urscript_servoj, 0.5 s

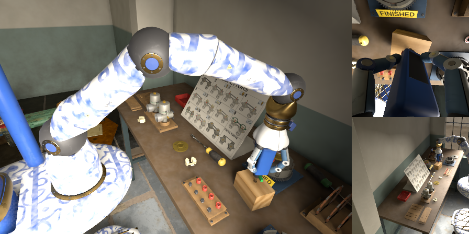R joints 39 42 16 70 -11 69 97, 548 -284 985, 0 0 -100, -50 -86 0, 42, tips 0 -27 144, 26 15 146, -26 14 146. Torso joints 536. Base. Camera 103 -505 1410, 45 73 -52, 86 -51 2
servoj([0.6815, 0.7405, 0.2708, 1.2279, -0.1985, 1.1971, 1.6935])
rq_move(180)
set_thumb([0.000, -0.027, 0.144])
set_index([0.026, 0.015, 0.146])
set_middle([-0.026, 0.014, 0.146])
set_torso([0.536])
set_base([0.000, 0.000, 0.0000])

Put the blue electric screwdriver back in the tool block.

servoj([0.6817, 0.7394, 0.2712, 1.2268, -0.1981, 1.1992, 1.6932])
rq_move(136)
set_thumb([0.000, -0.042, 0.146])
set_index([0.038, 0.022, 0.146])
set_middle([-0.039, 0.023, 0.146])
set_base([0.000, 0.000, 0.0001])
